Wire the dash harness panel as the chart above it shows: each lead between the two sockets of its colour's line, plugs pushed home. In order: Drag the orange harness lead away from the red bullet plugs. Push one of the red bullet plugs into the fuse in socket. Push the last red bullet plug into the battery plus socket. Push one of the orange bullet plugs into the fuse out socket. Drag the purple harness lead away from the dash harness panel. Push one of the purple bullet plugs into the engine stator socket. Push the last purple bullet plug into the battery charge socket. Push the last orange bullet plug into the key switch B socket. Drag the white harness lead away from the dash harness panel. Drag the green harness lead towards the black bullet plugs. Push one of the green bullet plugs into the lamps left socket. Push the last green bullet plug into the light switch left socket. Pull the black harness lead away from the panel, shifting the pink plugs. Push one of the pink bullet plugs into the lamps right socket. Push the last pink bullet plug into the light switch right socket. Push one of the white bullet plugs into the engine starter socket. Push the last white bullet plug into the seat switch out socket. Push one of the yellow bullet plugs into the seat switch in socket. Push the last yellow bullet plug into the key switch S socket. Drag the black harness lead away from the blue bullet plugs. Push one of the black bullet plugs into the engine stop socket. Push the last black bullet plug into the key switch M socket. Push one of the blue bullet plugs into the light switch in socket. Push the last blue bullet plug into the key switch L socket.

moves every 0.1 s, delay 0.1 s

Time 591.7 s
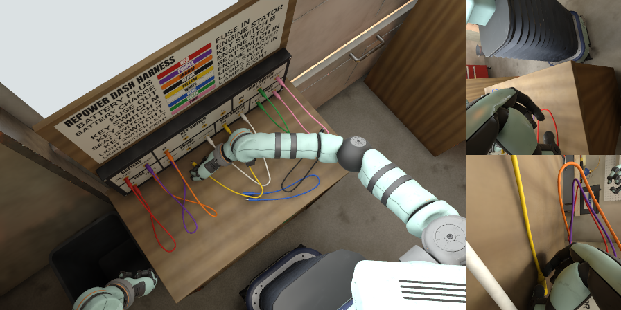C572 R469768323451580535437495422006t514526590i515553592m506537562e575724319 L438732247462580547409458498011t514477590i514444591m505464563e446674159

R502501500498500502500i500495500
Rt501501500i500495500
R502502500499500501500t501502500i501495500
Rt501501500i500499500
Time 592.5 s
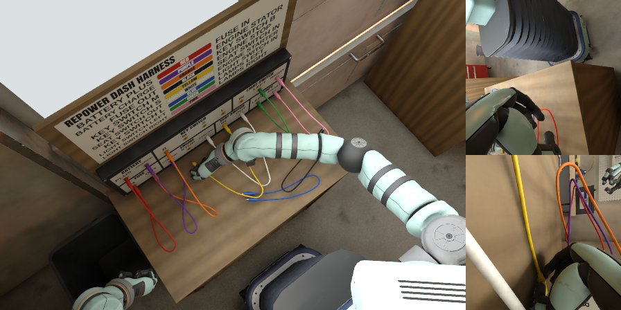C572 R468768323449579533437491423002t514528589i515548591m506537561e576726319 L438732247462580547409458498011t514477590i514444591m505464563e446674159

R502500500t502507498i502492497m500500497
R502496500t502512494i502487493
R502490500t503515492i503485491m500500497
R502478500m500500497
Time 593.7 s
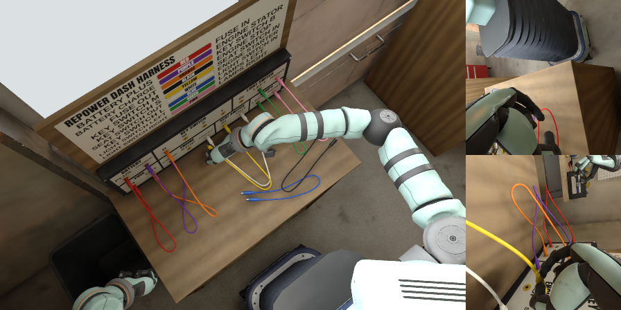C572 R483741329465584542422499437001t513529590i517547592m506538553e587707331 L438732247462580547409458498011t514477590i514444591m505464563e446674159

R495493521t504516491i502483488
R491497516t504515492i503485489
R494498510t505517490i504483487
hold
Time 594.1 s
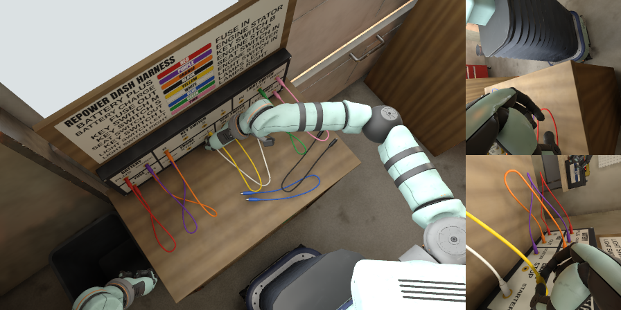C572 R482739337469585543419500441001t513529590i516547593m506538553e586704331 L437732247462580547409458498011t514477590i514444591m505464563e446674159

Rt504513493i503487491
R502498500t503508496i502491494
hold
Rt502508496i502492495
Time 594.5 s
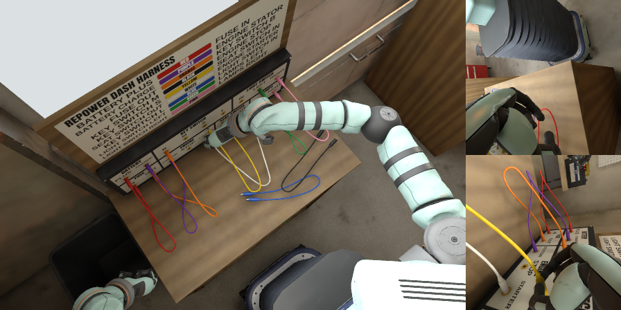C572 R481739338469585543419500441002t514528591i515547592m506538553e585704331 L438732247462580547409458498011t514477590i514444591m505464563e446674159

hold
hold
hold
R500495501498502499500
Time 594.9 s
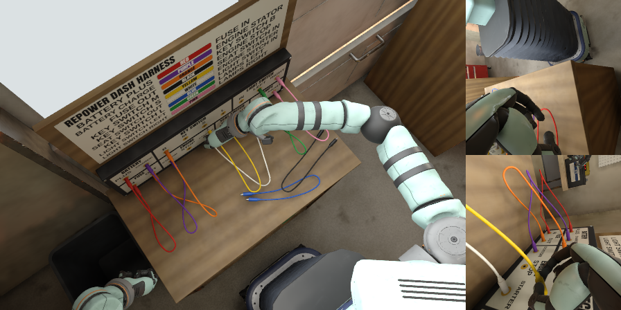C572 R481739338469585543419500441002t515528591i517547592m506538553e585704331 L438732247462580547409458498011t514477590i514444591m505464563e446674159

R497493502497503498500
R497495502
R499497502
R500498502500500500500
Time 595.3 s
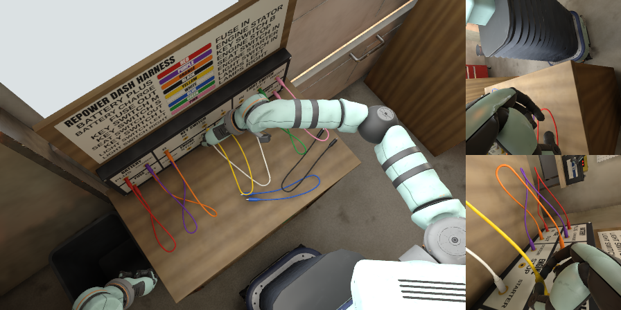C572 R480738339472587541418500443002t515528591i517547592m506538553e583702331 L438732247462580547409458498011t514477590i514444591m505464563e446674159

R500498503
R499498503
R499499502
Rt501509496i501491495
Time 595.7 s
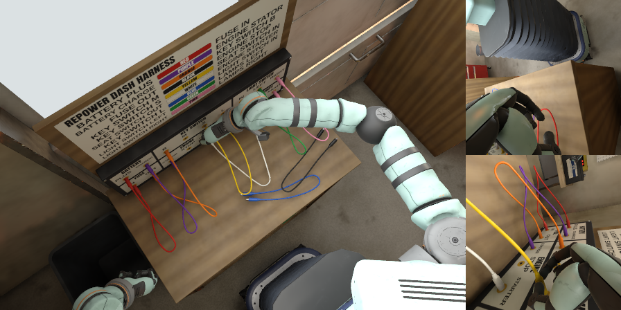C572 R479738340472587541418500443002t515528591i517547592m506538553e582702330 L438732247462580547409458498011t514477590i514444591m505464563e446674159

Rt501511495i501490494
R501498501t501513493i501488492
Rt501511494i499490494
Rt501513493i501489493
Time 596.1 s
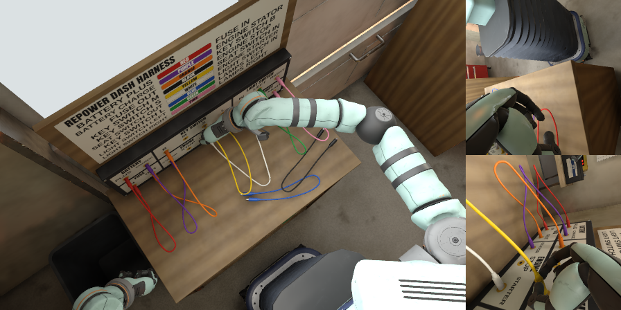C572 R479738340472587541418500443002t515528591i517547592m506538553e582702330 L438732247462580547409458498011t514477590i514444591m505464563e446674159

Rt501514492i503487492
Rt501516491i503485490
Rt502517490i504484489
R502499501
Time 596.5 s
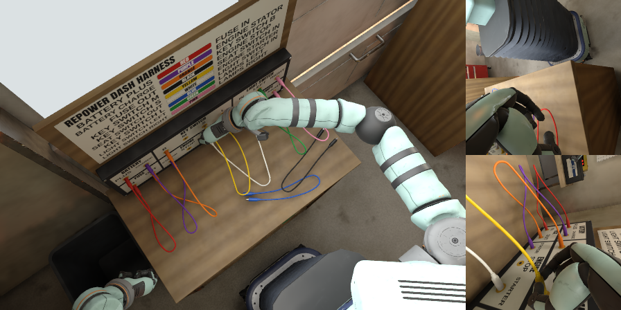C572 R479737340472587541418500443001t515528591i515547592m506538553e582702330 L438732247462580547409458498011t514477590i514444591m505464563e446674159

hold
hold
hold
hold
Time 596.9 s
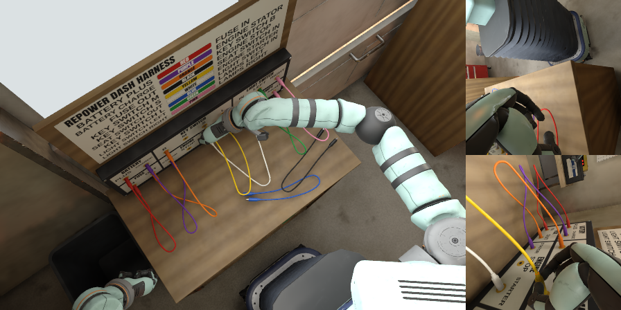C572 R479738340472587541418501443002t516528591i515547592m506538553e582702330 L438732247462580547409458498011t514477590i514444591m505464563e446674159

hold
R501499503
R501499504
R501499505
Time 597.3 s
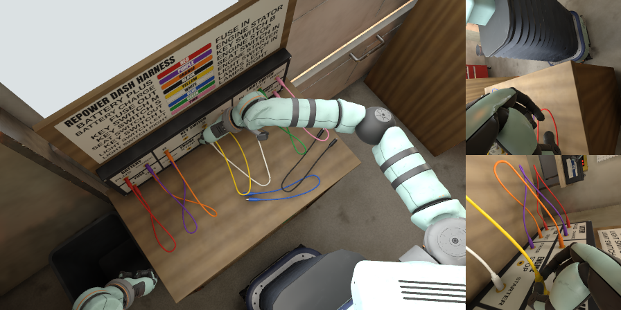C572 R479738340472587541418501443002t516528591i515547592m506538553e582702330 L438732247462580547409458498011t514477590i514444591m505464563e446674159

R501499506t501517489
R501499507
R500499507
R500499507
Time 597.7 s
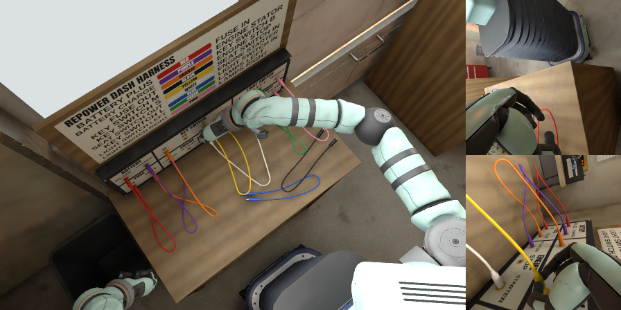C572 R478737341472587541418501443002t517529590i515547592m506538553e581702330 L438732247462580547409458498011t514477590i514444591m505464563e446674159

R500499507
R499499508
R499499508
Rt498516490i504483487
